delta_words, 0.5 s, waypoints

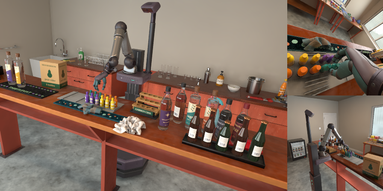R -295 544 1502, 0 100 0, -83 0 -55, 27, tips 15 26 124, 23 68 126, 6 68 125, -10 41 66, -21 39 60. Base. Camera 674, 3 35 93, 100 -9 0

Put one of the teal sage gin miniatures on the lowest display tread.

R right 2 down 31 near 2 tipaway 0 open 1t500500501i500500500m500499500r500500500l500500500 B500500500
